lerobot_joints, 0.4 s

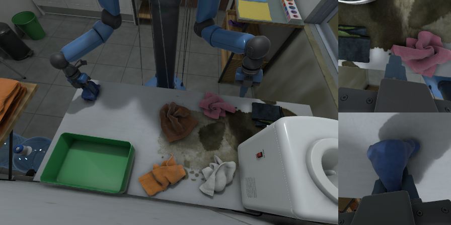R joints 34 -1 87 12 -94 -34, 368 -359 789, 0 24 -97, 0 -97 -24, 24. L joints 35 -4 121 -2 -102 -46, 375 431 953, 18 17 -97, -15 -97 -20, 0. Torso joints 763. Base. Camera 823 145 1540, -45 -5 -89, -14 99 2
{"right_j1.pos": 34.5, "right_j2.pos": -0.6, "right_j3.pos": 86.9, "right_j4.pos": 11.6, "right_j5.pos": -94.0, "right_j6.pos": -34.4, "right_grip.pos": 26, "left_j1.pos": 34.8, "left_j2.pos": -4.4, "left_j3.pos": 120.7, "left_j4.pos": -2.4, "left_j5.pos": -101.9, "left_j6.pos": -45.5, "left_grip.pos": 0, "t1.pos": 762.5, "forward.pos": 0.0, "left.pos": 0.0, "turn_left.pos": 0.0}

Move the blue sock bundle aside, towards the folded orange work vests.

{"right_j1.pos": 34.2, "right_j2.pos": -0.3, "right_j3.pos": 85.1, "right_j4.pos": 5.4, "right_j5.pos": -88.5, "right_j6.pos": -34.4, "right_grip.pos": 22, "left_j1.pos": 34.8, "left_j2.pos": -4.4, "left_j3.pos": 120.6, "left_j4.pos": -2.4, "left_j5.pos": -101.9, "left_j6.pos": -45.5, "left_grip.pos": 0, "t1.pos": 762.5, "forward.pos": 0.0, "left.pos": 0.1, "turn_left.pos": 0.0}
